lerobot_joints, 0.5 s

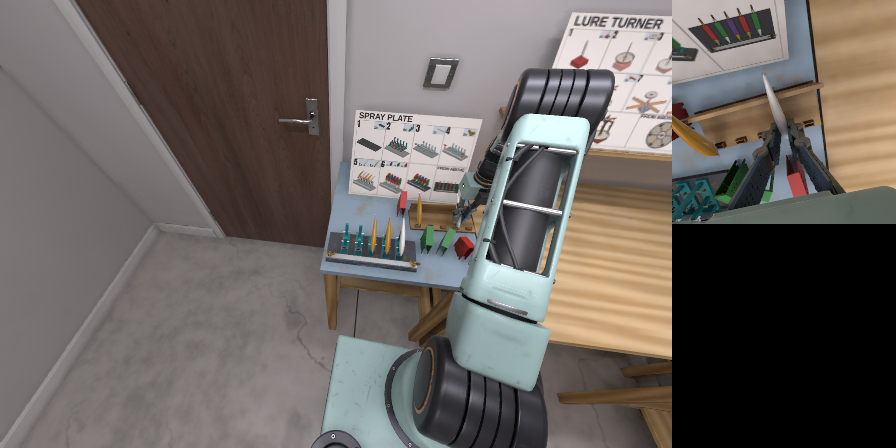R joints 9 56 -11 82 14 43 -33, 584 -166 54, 1 0 -100, 12 -99 0, 13. Torso joints 435. Base. Camera -8 149 742, 57 11 -81, 19 -98 0
{"j1.pos": 9.3, "j2.pos": 55.6, "j3.pos": -11.4, "j4.pos": 82.3, "j5.pos": 13.8, "j6.pos": 43.1, "j7.pos": -32.7, "grip.pos": 9, "t1.pos": 435.1, "forward.pos": 0.0, "left.pos": 0.0, "turn_left.pos": 0.0}

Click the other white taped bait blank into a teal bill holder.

{"j1.pos": 9.0, "j2.pos": 53.6, "j3.pos": -11.7, "j4.pos": 82.8, "j5.pos": 13.4, "j6.pos": 44.7, "j7.pos": -32.4, "grip.pos": 0, "t1.pos": 435.1, "forward.pos": 0.0, "left.pos": -0.1, "turn_left.pos": 0.0}
